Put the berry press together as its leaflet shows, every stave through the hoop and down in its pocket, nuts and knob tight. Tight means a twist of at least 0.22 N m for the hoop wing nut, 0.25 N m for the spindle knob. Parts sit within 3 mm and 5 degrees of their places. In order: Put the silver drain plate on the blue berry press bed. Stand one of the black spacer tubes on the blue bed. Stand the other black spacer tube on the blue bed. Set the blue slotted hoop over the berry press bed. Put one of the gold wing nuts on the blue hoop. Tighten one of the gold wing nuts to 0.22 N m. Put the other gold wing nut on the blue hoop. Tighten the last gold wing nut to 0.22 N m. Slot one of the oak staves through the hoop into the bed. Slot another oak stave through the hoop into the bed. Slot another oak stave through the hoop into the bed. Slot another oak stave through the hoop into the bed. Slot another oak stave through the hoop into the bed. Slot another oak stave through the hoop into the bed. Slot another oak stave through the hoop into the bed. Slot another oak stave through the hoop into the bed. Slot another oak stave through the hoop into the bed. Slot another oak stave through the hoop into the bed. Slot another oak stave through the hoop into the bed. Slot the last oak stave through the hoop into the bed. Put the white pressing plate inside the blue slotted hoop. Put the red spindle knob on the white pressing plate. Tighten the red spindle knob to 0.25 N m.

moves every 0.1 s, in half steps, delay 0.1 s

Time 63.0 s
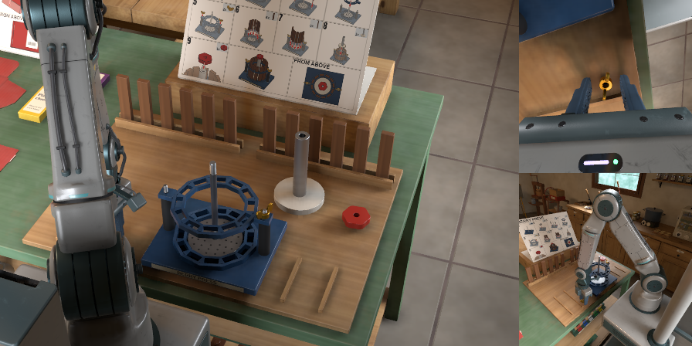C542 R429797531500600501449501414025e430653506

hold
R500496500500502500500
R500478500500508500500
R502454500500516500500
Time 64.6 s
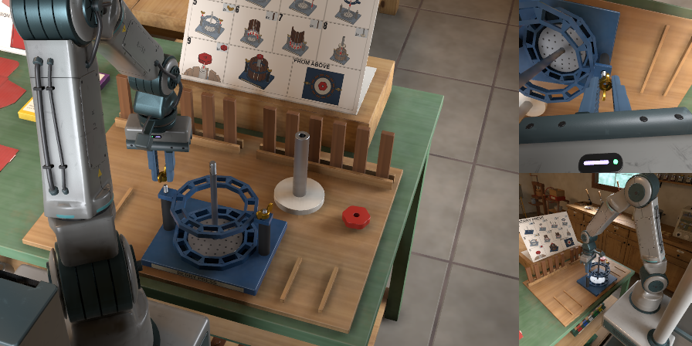C542 R457760537500600501401500510016e436638479

hold
hold
hold
hold
R498502500
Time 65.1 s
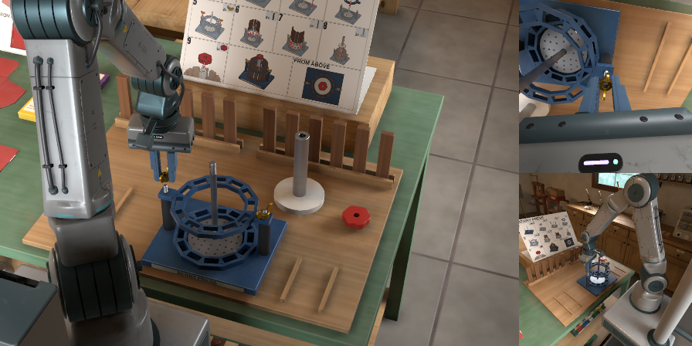C542 R457760537500600501401500512016e436638480

hold
hold
hold
R500508500e491504509
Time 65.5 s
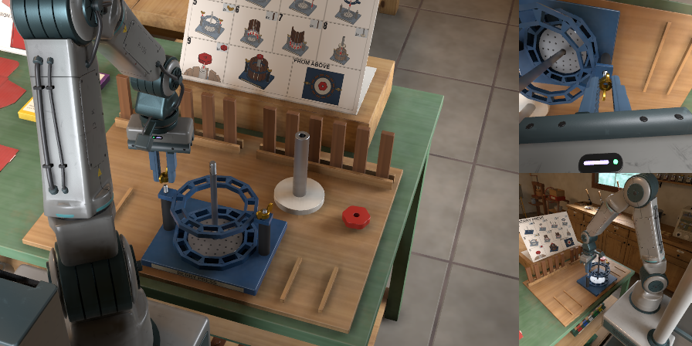C542 R457761537500600501401500511016e436638480

R500516500
R498518500
R500516498
R500518498
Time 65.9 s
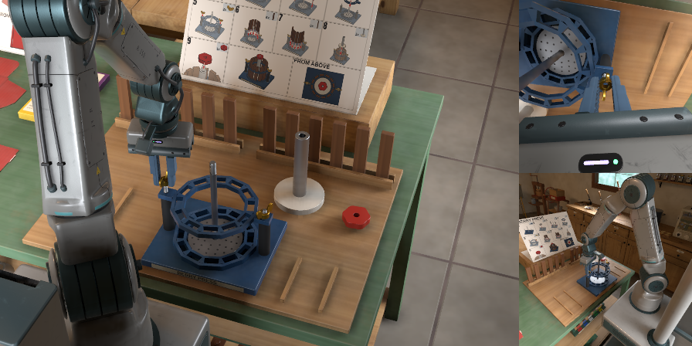C542 R457764537500600501401500511016e435639482

R500520500
R500514500
hold
hold
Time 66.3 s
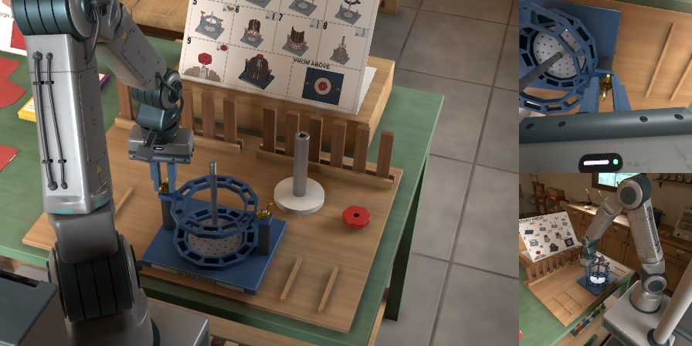C542 R457767537500600501401500511016e435640485

R500500500500500500524
hold
hold
hold
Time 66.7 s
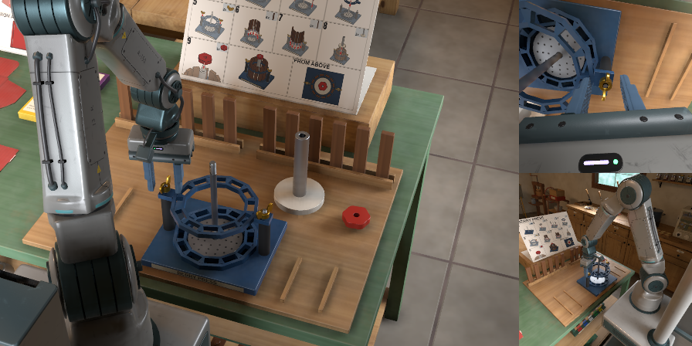C542 R457767537500600501401500511040e435640485

R498498498
R490490481
R475484468
R456486474
R444492497
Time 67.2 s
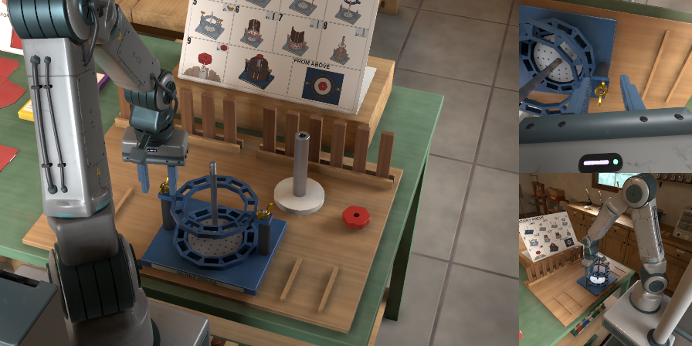C542 R453765533500600501401500512040e435638481

R456498524
R476500544
R500500552
R516500552
